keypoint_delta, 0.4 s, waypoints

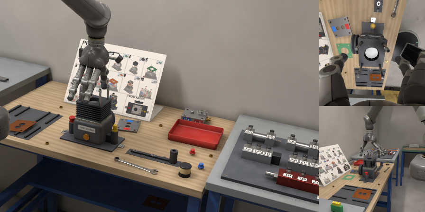R -185 613 1546, 0 100 0, -33 0 -94, 139, tips 0 -83 177, 30 125 157, 0 79 179, -30 124 157. Base. Camera 1596, 4 39 92, 100 -9 0

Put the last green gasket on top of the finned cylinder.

R496443517441502480559500517t500512500i500500500m500483500r500500500 B500500500
